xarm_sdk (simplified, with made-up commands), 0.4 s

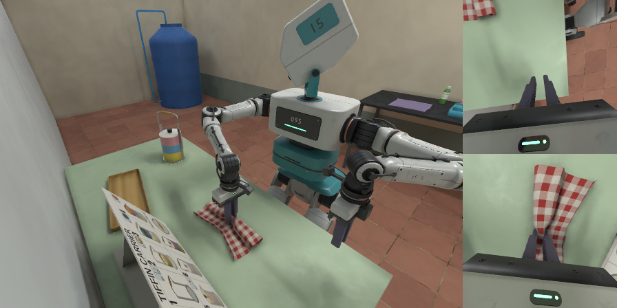R 493 -18 13, 0 0 -100, 100 -7 0, 14. L 380 329 118, 0 0 -100, -100 7 0, 20. Base. Camera 890 439 666, -57 -64 -51, -74 67 -2
right.set_servo_cartesian([492.8, -18.3, 13.1, -179.9, -0.1, 86.2])
right.set_gripper_position(91)
left.set_servo_cartesian([379.9, 328.8, 118.2, 179.9, 0.0, -93.9])
left.set_gripper_position(134)
base.move(0.0, 0.0, 0.0)

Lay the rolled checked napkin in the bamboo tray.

right.set_servo_cartesian([492.7, -18.3, 18.6, -180.0, 0.1, 86.2])
right.set_gripper_position(58)
left.set_servo_cartesian([380.0, 328.8, 118.1, 179.9, 0.0, -93.9])
base.move(-0.1, 0.0, 0.0)
